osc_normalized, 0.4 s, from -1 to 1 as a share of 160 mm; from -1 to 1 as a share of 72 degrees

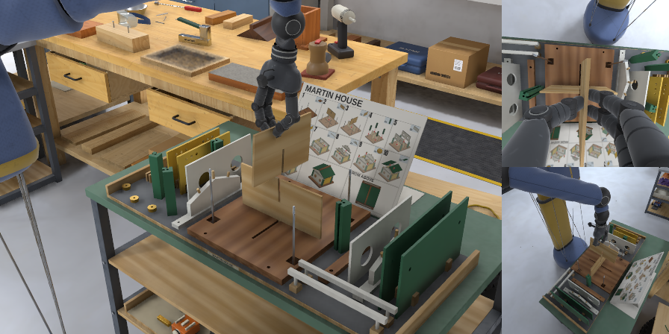R 714 -258 313, -10 9 -99, -7 99 9, 0, tips 0 -12 176, 15 10 177, -15 10 177. Base. Camera -245 -1243 968, 58 65 -49, 73 -68 -3

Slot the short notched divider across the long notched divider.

[0.000, 0.004, -0.062, 0.000, 0.000, 0.000, 1.00, 0.000, 0.000, 0.000, 0.000, 0.000, 0.000, 0.000, 0.000, 0.000, 0.000, 0.000, 0.000]
